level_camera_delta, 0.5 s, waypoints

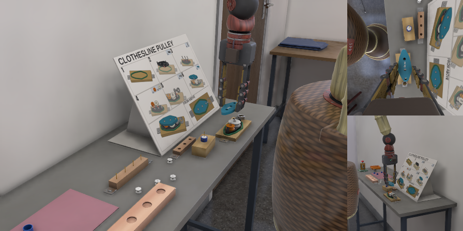R 173 378 999, -4 100 -1, -87 -3 50, 41. Camera 1264, 0 39 92, 100 0 0

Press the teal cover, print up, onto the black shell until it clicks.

R519537523501500499494
